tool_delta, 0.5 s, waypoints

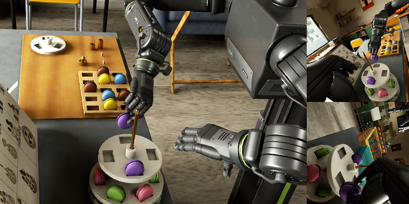R 29 624 819, -45 87 -19, 29 -6 -96, 12, tips 13 20 105, 14 52 106, 6 37 54, -8 35 48, -18 35 44. L 174 506 573, -4 93 36, 78 25 -57, 81, tips 13 10 103, 18 -89 104, 3 -90 105, -11 -90 102, -24 -88 86. Base. Camera 804, 8 57 82, 99 -14 0

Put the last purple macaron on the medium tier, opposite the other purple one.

R507529510500490501488t501511498i501489497m500500500r500500500l500500500 L501500500 B500500500
